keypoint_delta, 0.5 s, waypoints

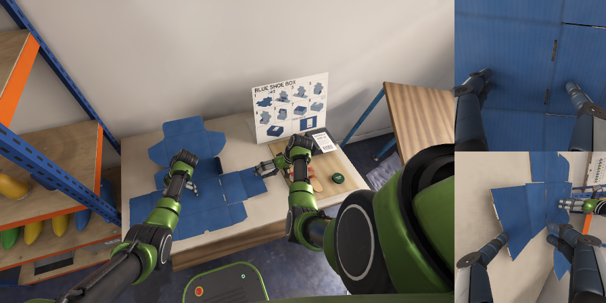R 152 863 458, -78 59 -18, -58 -80 -14, 60, tips 0 -43 146, 12 35 146, -12 34 147. L -214 909 371, 6 99 -15, -96 2 -27, 120, tips 0 69 145, 12 -68 147, -12 -69 146. Base. Head -16 56. Camera 928, 0 83 56, 100 0 0

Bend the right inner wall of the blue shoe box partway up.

R481477485451447508492460523t500517499i500501500m500501500 L501513500510497500482502492t500493503i500500501m500511503 B500500500 E500500
